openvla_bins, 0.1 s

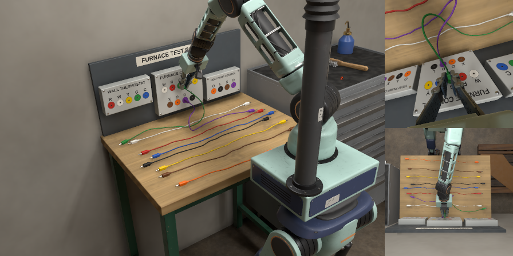R -34 -184 1624, -25 50 83, -85 30 -43, 11. Base. Camera 785, -6 -87 -48

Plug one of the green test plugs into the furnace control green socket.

126 127 130 129 128 128 0 128 128 128
